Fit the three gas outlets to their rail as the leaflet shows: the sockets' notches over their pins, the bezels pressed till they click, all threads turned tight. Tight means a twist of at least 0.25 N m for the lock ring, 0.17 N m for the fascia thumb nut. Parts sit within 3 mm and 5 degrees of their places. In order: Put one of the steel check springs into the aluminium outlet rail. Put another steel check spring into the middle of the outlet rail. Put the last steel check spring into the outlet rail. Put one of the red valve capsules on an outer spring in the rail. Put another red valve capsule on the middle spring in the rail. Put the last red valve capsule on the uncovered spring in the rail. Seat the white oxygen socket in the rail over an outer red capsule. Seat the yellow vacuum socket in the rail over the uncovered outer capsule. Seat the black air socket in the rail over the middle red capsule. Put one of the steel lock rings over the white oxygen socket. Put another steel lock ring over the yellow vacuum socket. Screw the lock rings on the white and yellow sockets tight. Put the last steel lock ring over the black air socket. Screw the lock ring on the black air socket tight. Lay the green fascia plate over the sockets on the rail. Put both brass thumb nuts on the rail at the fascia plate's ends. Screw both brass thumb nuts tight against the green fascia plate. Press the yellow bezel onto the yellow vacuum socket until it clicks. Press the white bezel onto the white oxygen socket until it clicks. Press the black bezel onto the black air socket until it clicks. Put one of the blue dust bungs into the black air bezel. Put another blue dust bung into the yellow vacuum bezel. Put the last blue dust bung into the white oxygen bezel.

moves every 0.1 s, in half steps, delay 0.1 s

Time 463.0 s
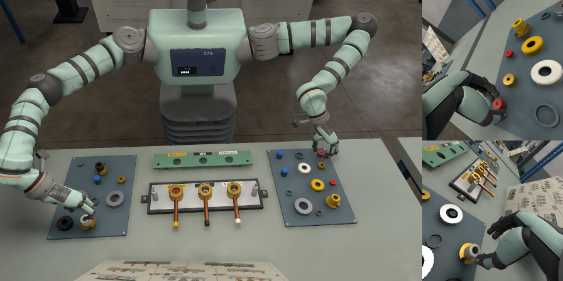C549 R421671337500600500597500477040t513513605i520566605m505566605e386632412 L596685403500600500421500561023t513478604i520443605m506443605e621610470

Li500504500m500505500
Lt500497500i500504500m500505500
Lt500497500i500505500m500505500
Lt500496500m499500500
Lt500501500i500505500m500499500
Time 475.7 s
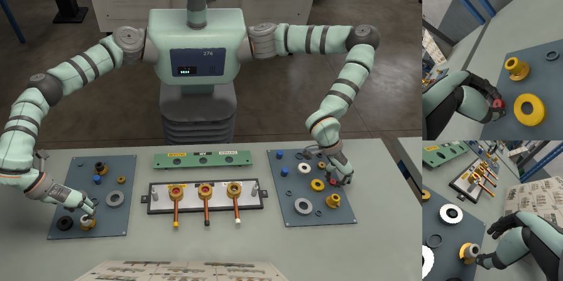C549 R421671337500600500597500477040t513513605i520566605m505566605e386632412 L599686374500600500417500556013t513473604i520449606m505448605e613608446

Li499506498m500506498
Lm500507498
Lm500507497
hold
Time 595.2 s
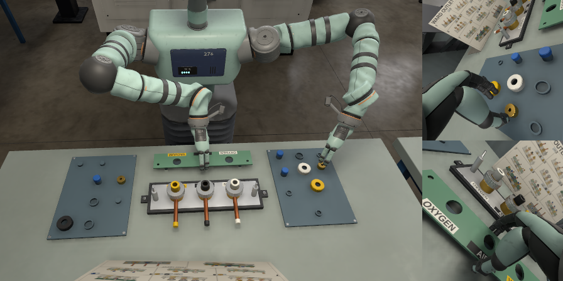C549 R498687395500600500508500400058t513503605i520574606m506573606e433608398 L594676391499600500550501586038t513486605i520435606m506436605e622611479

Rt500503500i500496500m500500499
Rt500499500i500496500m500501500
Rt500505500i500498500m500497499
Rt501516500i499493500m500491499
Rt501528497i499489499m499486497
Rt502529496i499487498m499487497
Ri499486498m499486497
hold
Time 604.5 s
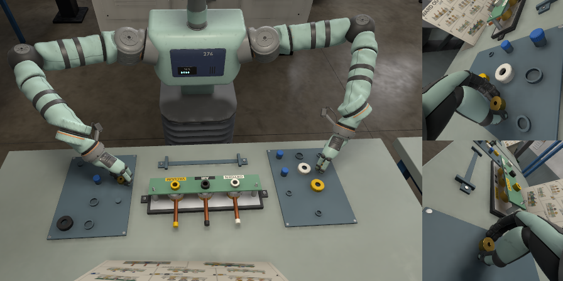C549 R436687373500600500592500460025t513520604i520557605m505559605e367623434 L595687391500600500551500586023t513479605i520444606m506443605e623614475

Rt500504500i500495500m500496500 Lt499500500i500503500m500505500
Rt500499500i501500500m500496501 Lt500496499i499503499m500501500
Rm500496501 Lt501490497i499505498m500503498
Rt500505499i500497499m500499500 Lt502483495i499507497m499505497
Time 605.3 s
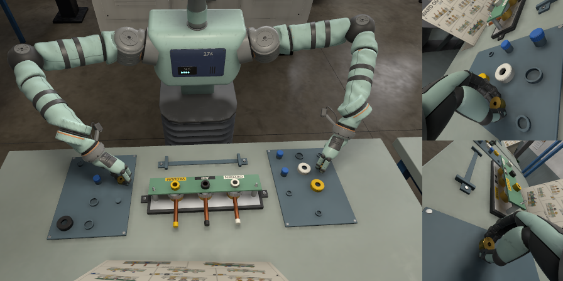C549 R436687373500600500592500460019t513523604i521554605m505555605e367623434 L595687391500600500551500586018t513476604i520447605m505446605e623614475

Rt501511497m500495498
hold
R499496503t501512497i498492498m500495498
R499486503500496500500t501513497 L498488501500496500500
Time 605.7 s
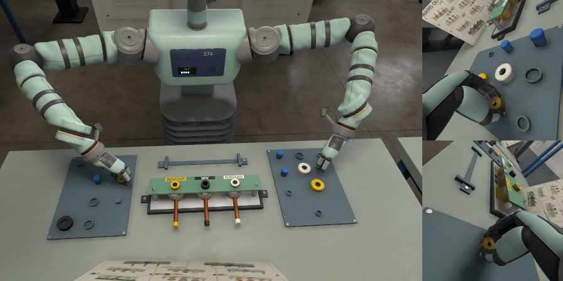C549 R436687374500600500592500460018t513523604i521554606m505555605e367623434 L595687391500600500551500586018t513476604i520447605m505446604e623614475

R498474501500488500500m500494498 L498478501500490500500
R498454501500478500500 L499462503499480498500
R501436502500472500500t502514496i499492497e506484491 L499450503499472498500
R506426499500466500500t502515496i499491497e512482481 L497442502500468500500
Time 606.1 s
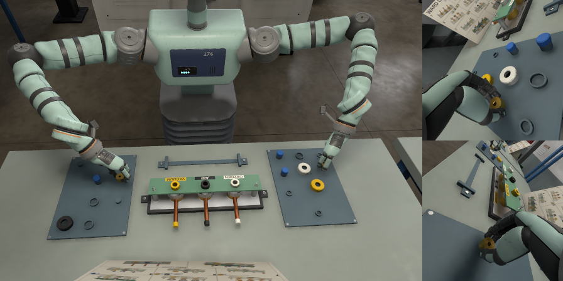C549 R436680373500600500596500471018t512523605i520553606m506555605e368621433 L595682391500600500541500591018t513476604i520447605m504446604e622611479

R515426493500464500500t502516495m499493497e521488469 L493438500501466502500
R532446483500464500500t502517495 L484444493500464500500
R547466474500464500500 L474450488500464500500
R556482469500464500500i498491497 L462466483501464502500
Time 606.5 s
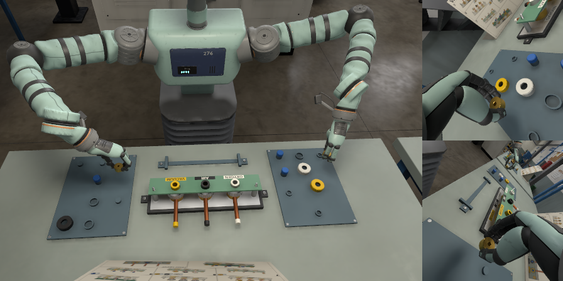C549 R441667371500600500600500498017t512524604i521553605m505554605e374620424 L592670390500600500516500599018t513476604i520447605m504446604e622609479

R560492468500462500500 L455478480500464500500
R560496468500462500500 L453488480500464500500
R557498470500464500500 L453494480500464500500
R554498474498466501500 L450496479500464500500
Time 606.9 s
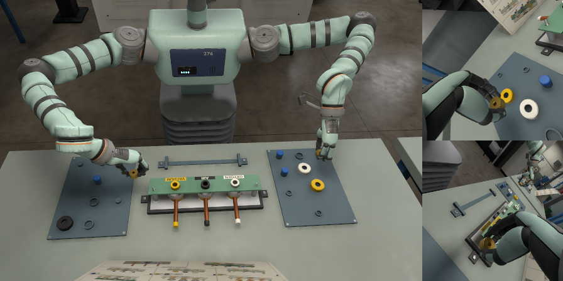C549 R454666363500600501596500527017t512524604i521553605m505554605e389624410 L583666385500600501489499599018t513476604i520447605m504446604e622613468

R551500476498470501500e574520453 L450496479498462501500
R538504482497478499500e558526465 L450496479498462501500
R523508488499486498500e540524478 L448496480500464500500
R510504497500492500500 L448496480500464500500
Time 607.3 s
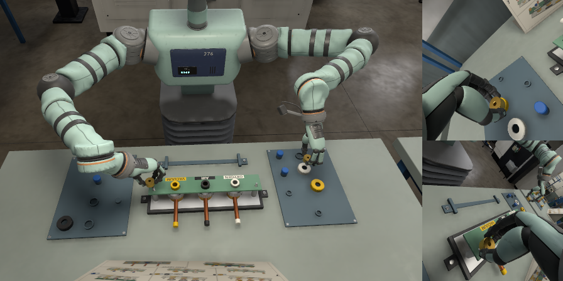C549 R463667358500600500590500544017t512524604i521553605m505554605e400627403 L574666380499600500465500594018t513476604i520447605m504446604e619617455

L450496479499464498500
L450496479499464498500
L448496480500466500500
L450496479500466500500
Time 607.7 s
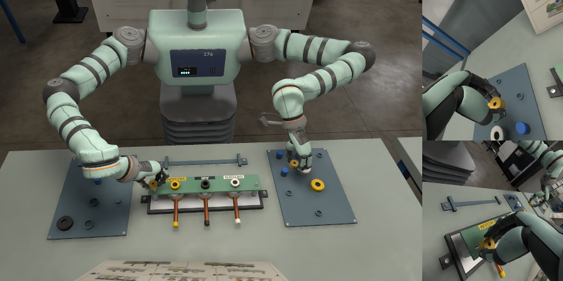C549 R465667357500600501588500548017t512524604i521553605m505554605e402628402 L563666375500600500441500581018t513476604i520447605m504446604e610617438

R499498503 L449496477500464500500
L450496479500464500500
L450496479499464498500t500485496m501507498
L450496479499464498500
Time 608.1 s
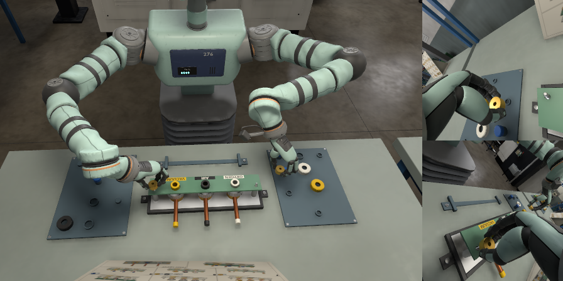C549 R465668357500600500588500548017t512524604i521553605m505554605e402628402 L550666369500600501419499559018t513476604i520447605m504446604e592612421

L451498481500466500500e414452463
L454498481500468500500e401432476
L459496483498470501500e401438483
L469500488498476501500e427462491
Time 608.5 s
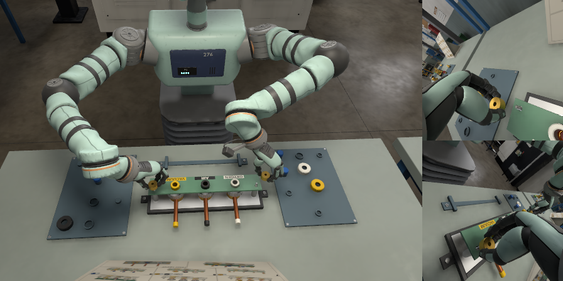C549 R465668357500600500588500548017t512524604i521553605m505554605e402628402 L540667364500600501407500536018t511477604i520447605m506445605e572599415

L481504493498486501500t503484495e451484492
L493502497498494501500
Rt503516495
hold
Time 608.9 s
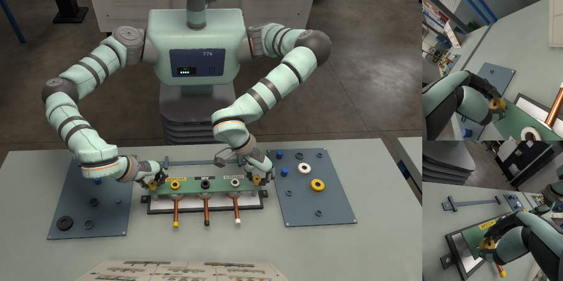C549 R464668357500600500588500548017t512524604i521553605m505554605e402628402 L536668362500600500404500527018t512477604i520447605m506445605e566596414

hold
hold
hold
hold
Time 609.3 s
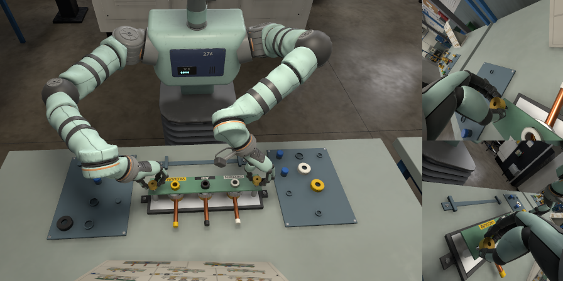C549 R464668357500600500588500548017t513524604i521553605m505554605e402628402 L536668362500600500404500527018t512477604i520447605m506445605e566596414

L502498503
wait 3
R499498503 L499498503
R499502503 L499500503e489500497
R501504502e505518497 L501504502e489498497
R501506502e505522497 L502506503e492500495
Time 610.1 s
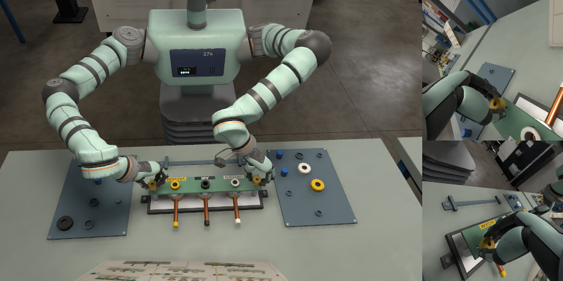C549 R464668357500600500588500548017t513524604i521553605m505554605e402628402 L536668362500600500404500527018t512477604i520447605m506445605e565596415

R502508503e505518497 L502506503e494502494
R500508504 L502508503t504484495i499508498m499508497
R500510504 L501508502
R501510502 L499510503
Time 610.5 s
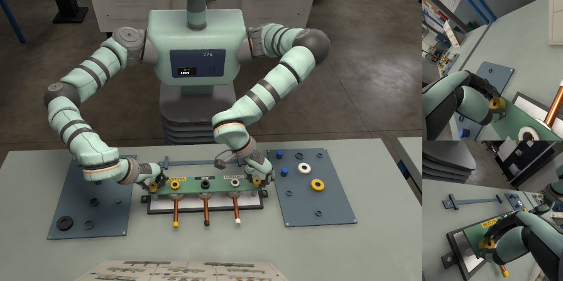C549 R464671357500600500588500547017t513524604i521553605m505554605e402632402 L537671362500600500404500527018t513476604i520447605m505445605e564596414

R501504502 L499506503
hold
L499494503
Lt501485496i498510497
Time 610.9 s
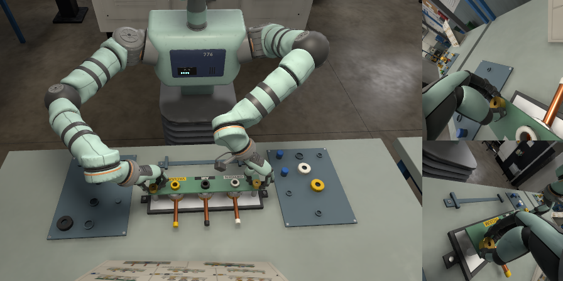C549 R464672357500600500588500548017t514524604i521553605m505554605e402633402 L537672362500600500404500527018t514476604i520447606m505445605e564597414

hold
Rt500516495i498490497m500494498
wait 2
R501496502497516499500 L498494501499514498500
R501496502497534499500 L498494501499532498500t500485495
R501498502500550500500 L498494504500550500500
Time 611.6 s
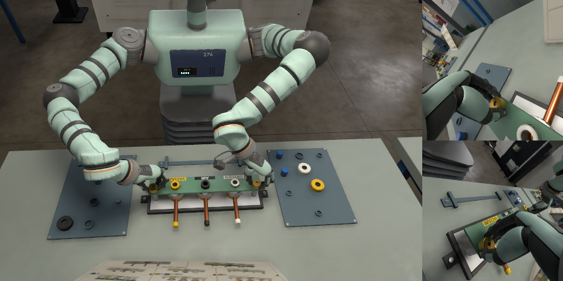C549 R464672357500600499593500536017t513524604i521553605m505554605e399633403 L536672362501600500407501538018t514476604i520446606m505445605e567597415

R501498502500566500500 L499496503500566500500
R501496502500582500500 L499496503498584501500
R501498502499596498500 L499496503499596503500
R501498502499600498500 L499496503501600502500
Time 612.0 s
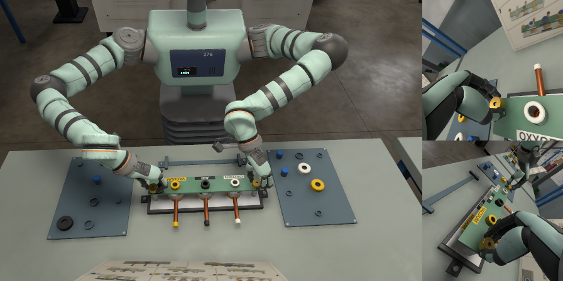C549 R465672357499600500597501476017t512523604i521553605m505554605e388629410 L536672362500600500446500584018t512476604i520447606m505445605e584602419

R499498503499600498500 L500496504500600500500
R498498501500602500500 L500496504500602500500
R498498501500602500500 L500496504501602502500
R498498501500602500500 L500496504501602502500
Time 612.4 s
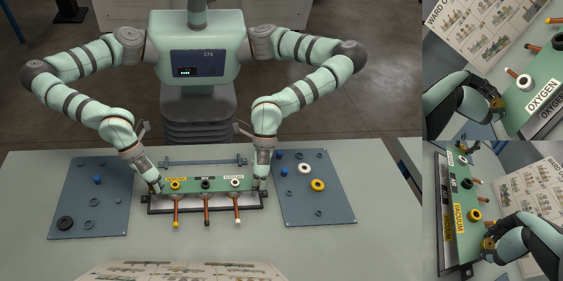C549 R465672357499600501554501416017t511524604i521552605m505554605e387620412 L536672363501600500520500598018t513476604i520447606m505445605e600611428

R498498501500602500500 L500496504499602503500
R498498501498602501500t504516496e567466464 L499496503499600503500
R499496503498602501500 L501496502501600502500
R499496503499602503500 L499496503504602502500
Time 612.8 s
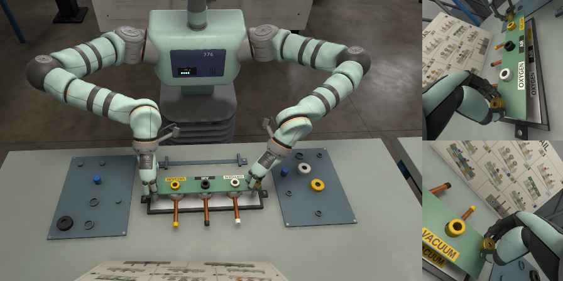C549 R465672357501600500480501402017t512524604i521553605m505555605e399613406 L537672363501600499582499557018t513476604i520447606m505445605e604619429

R499498503501600502500 L499496503502600503500
R499498503501588502500 L499496503501588502500
R499496503500574504500 L497494502501572502500
R499496503501556502500 L497494502501554502500
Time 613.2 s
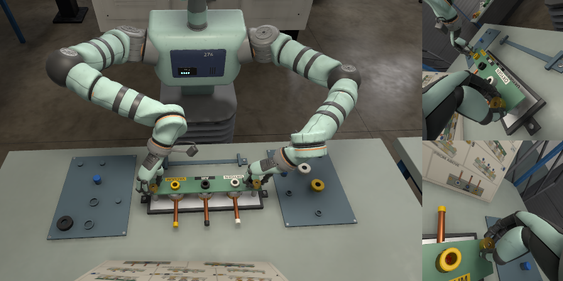C549 R465672357501600500428501430017t512524605i521553605m505555605e413606402 L537672363500600499600500500018t514476604i520447606m505445605e599627423

R499496503501538502500t502512496i498492497m500495498 L497496502502538499500t499489497i499507498m500506497
R498496504501518502500t501504499i499497499m500498499 L497496502502520499500t499496499i500502499m500502499
R500498504500500500500t500499500i500501500m500501500 L498494504502502499500t500501500i500499500m500499500
R500498504500478500500t500499500i500501500m500501500 L498494504502476499500t500501500i500499500m500498500
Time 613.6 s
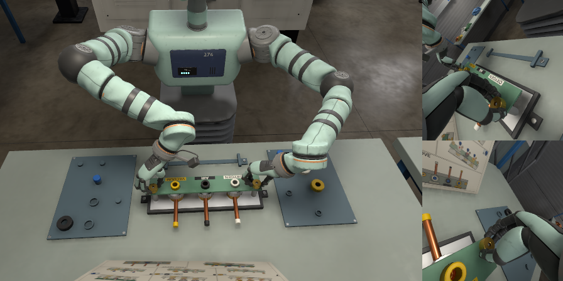C549 R465672357500600500415500448019t512523605i521554606m505555605e422602401 L537672363499600500597501478020t514477605i520446606m505445605e594629419

R499498503500456500500t500498500i500502500m500502500 L498496504500454500500t500502500i499498500m500498500
R499498503500430500500t500497500i500502500m500502500 L498496504500428500500t500502500i500498500m500497500
R499498503502408499500t500494500i500507500m500506500 L498498501500408500500t500505500i500493500m500494500
R498496504500398500500m500506500 L498498501500400500500m500496500
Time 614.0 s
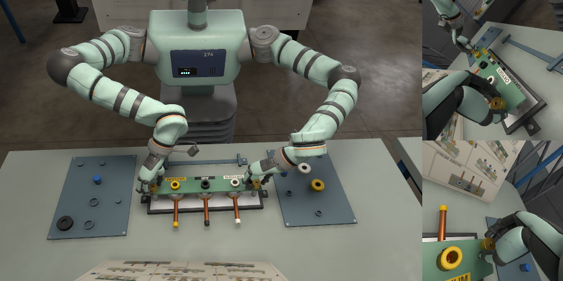C549 R465672357500600501450501413025t512520605i521557606m505559605e408608403 L537672362500600500596500529026t514480605i520443606m505441605e602625426

R495496503499398498500t500497500i499505500 L498496504500398500500t499503500
R497498502499398498500m501501500 L498496504498398501500m501499500
R498498501499398498500 L497496502498398501500e486448499
R498498501502396499500 L497498502500398500500
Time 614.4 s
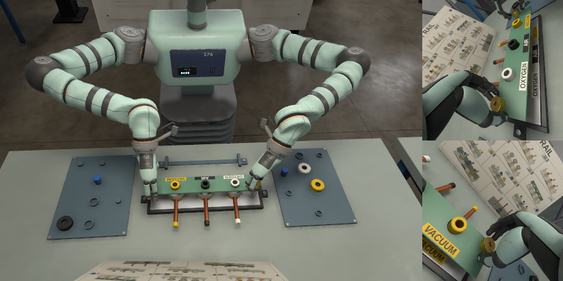C549 R465672358499600500515501401033t512517605i520562606m505563605e394616408 L537672363500600500557500582032t513483605i520438606m505439605e605617430

R497496499501396497500m500499500 L498498501500398500500
R497496499501398497500 L502496499497396499500
R498496501501398497500 L500496500499396498500
R500496500501398497500 L501496502501396497500
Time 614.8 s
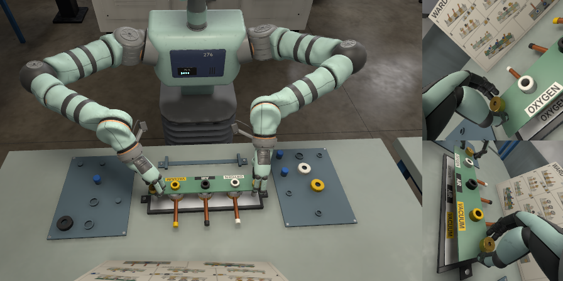C549 R464672358498600500586502449032t512517605i520562606m505562605e386624412 L536672363499600500474499597033t513483605i520438606m506438605e593607423

R500496500501398497500t500504500i500496500m500497500 L501496502500396496500t500496500i500505499m500503500
R501496502501398497500t500506500i500494500m500495500 L501496502500396496500t500494500i500507499m500505500e390458461
R504498502501400497500i500494500 L501496502501400497500
R505496504502418499500t500505500i500493500m500495500 L501494502501418497500t500495500i500505500m500505500
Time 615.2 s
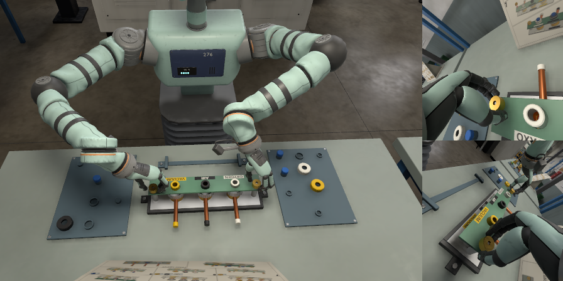C549 R464672357500600499599500514025t512520605i520558606m505558605e392631407 L536672362499600500419499559025t513480605i520443605m506442605e578600417

R503496505501442502500t500505500i500498500m500495500 L502496503501442497500t500495500i500499500m499500500
R502496503501470502500t501504499i500497499m500498499 L500496504501470497500t500497499i499501500m499502499
R502496503500496500500t501510497i499494498m500497498 L500496504501494497500t501491497i499503499m499504498
R502496503500516500500t501512496i499493498m500496498 L500496504499514498500t502486495i499508498m500508497
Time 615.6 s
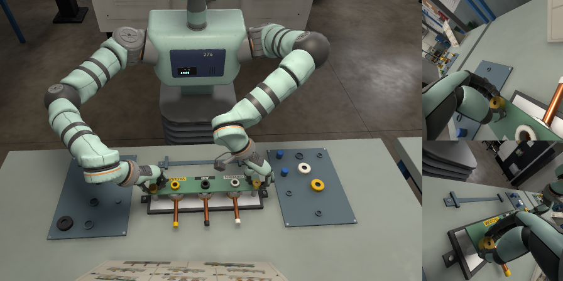C549 R464672357500600500588500548020t513523605i520556606m505555605e402633402 L536672362500600500404500527021t513477605i520444605m505443605e565597414

R500496504500532500500t500510497i499495498m500497499 L500496504500532500500i499508498
R502496503500550500500t501511497i499493498m500495499e465492516 L502496503500550500500t501486496i499509498m500508498
R502496503500566500500t501512497 L501496502500566500500t500487496
R502496503500582500500t502513496m500494498 L501496502500582500500
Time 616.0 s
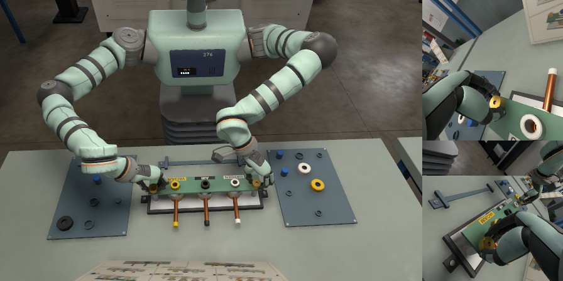C549 R464672357500600500598500519018t512524604i520554605m506555605e396632405 L536672363501600500416501554018t514475604i520445605m505444605e570598415

R501496502500596500500t502515496i499493498 L501496502501594502500
R501496502500600500500t503517495i499492498m499493497 L502496503499600503500
R502496503500600500500 L502496503499602503500
R500496504499600498500 L501496502501602502500
